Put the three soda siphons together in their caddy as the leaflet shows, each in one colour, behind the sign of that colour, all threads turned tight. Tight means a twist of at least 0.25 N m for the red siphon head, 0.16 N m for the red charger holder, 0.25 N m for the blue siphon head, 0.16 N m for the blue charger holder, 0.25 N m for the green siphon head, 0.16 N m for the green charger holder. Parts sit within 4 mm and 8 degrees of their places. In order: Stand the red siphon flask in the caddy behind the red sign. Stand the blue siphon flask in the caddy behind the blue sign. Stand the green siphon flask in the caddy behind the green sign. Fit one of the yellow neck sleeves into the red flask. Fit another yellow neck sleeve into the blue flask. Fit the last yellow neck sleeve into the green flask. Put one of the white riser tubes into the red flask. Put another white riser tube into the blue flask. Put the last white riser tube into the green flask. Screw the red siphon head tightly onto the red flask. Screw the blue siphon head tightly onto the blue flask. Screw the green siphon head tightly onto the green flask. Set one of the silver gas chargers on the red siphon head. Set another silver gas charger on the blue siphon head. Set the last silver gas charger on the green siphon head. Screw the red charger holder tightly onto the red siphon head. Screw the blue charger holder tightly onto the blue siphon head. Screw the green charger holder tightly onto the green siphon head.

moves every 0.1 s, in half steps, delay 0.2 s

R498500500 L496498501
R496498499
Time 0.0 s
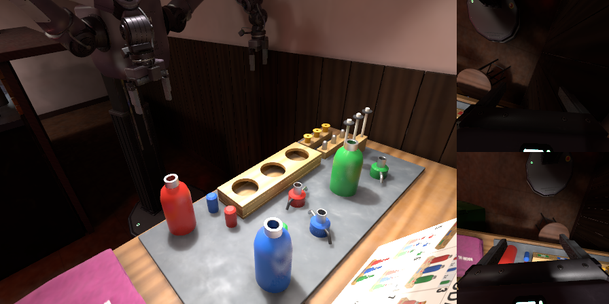C532 R436576442500600500557500582110e366478427 L529587576500600500557500582110e479493626

R495498497
R494496492499498498500 L498498500
R495494486
R493492480499496496500
R492488475498496493500e478498505
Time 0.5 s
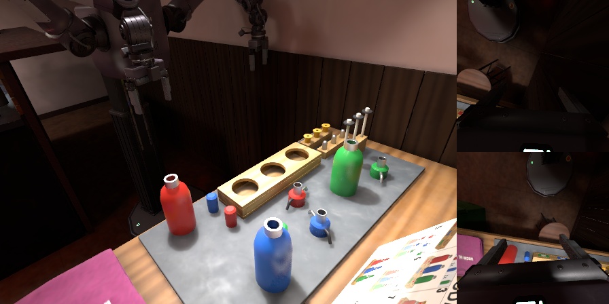C532 R436575441500600500556500583110e366478427 L529588576500600500557500582110e479493626

R488486472498494493500e476496506
R487486470498494493500e472500504
R486484466498492493500e468504505
R485484461496490491500e464506506
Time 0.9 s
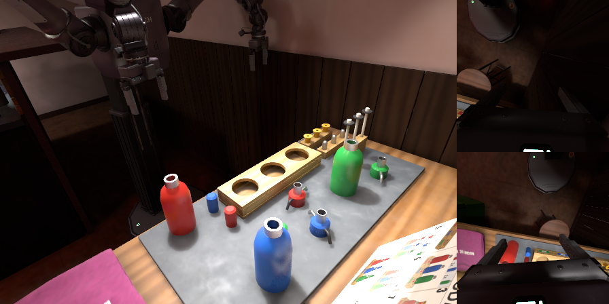C532 R434573435504600498553499585110e360478428 L529587576500600500557500582110e480492626

R483484461496490491500e460508505
R480484462496488491500e460510505
R480484462497486489500e455514506
R480484464497486487500e453518507
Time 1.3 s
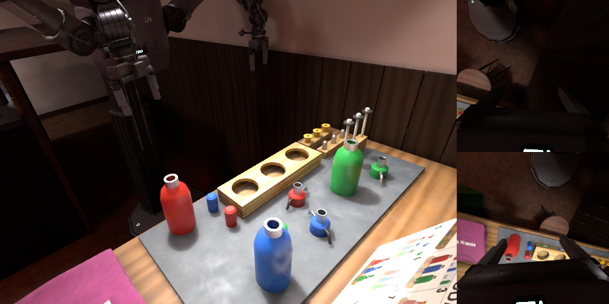C532 R432570427511599497547498588110e351480429 L529587576500600500557500582110e480492626

R479486466495484486500
R481490469495480486500
R484494473497476487500e458532502
R487496478495474486500
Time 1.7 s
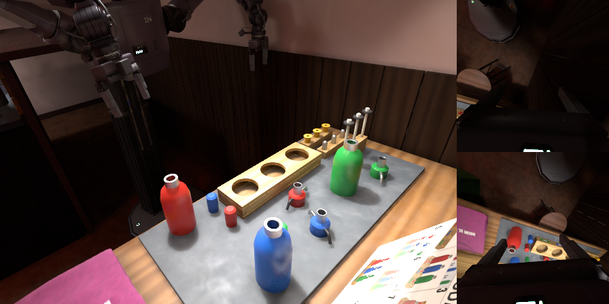C532 R428567419521598496536496593110e339485430 L529587576500600500557500582110e480492625

R490500483494474484500
R495502488494470484500
R501504496494466484500e473550493
R508508502492464482500e478558490
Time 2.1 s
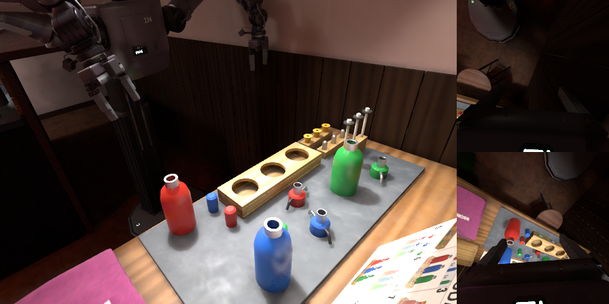C532 R425566414533595498517496598110e329494430 L529587575500600500557500582110e480493625

R517510508490460481500e487562486
R523508514490458483500e494560482
R528508519488454483500e503558480
R535506527484452482500e507556479
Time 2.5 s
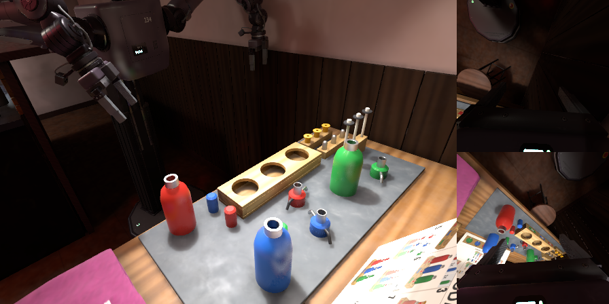C532 R428568414545589504488501599110e323506429 L529587575500600500557500582110e480492625

R541504533482450479500e518556478
R544504538480448481500e525554473
R547500542478446482500e534546471
R549498545474444481500e540540473
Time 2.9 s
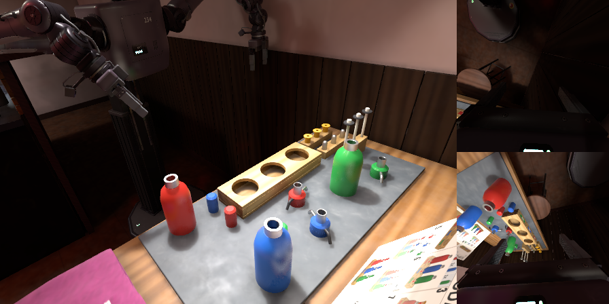C532 R436569419554583513454516587110e325518425 L529587575500600500557500582110e480492625

R548496547472444481500e543532474 Le503498495
R548494549471444483500e548522473
R549490553465440481500e556512472 Le503500497
R543492552465442483500e554502472
